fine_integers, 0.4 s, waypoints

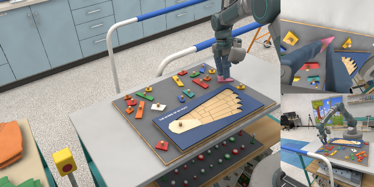R 565 -230 848, -23 3 -97, -97 11 23, 17. Base. Camera -133 571 1508, 73 -36 -58, -51 -85 -11
56540,-23007,84809,19803,-22222,-2712,1717,0,0,0

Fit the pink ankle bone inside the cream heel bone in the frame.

56593,-23004,83394,19757,-22177,-2628,917,6,-11,0
